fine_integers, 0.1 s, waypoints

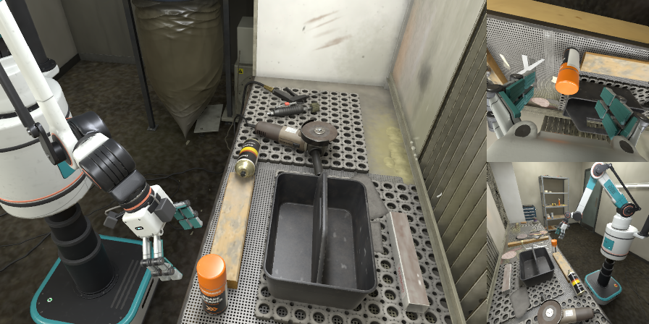R 593 -311 219, 46 -2 -89, 5 100 0, 120. Camera 793 -729 866, -13 74 -66, 99 17 0
59289,-31106,21852,722,26648,-153,11983

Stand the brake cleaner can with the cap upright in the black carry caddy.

62967,-30979,15539,620,26672,-174,11988
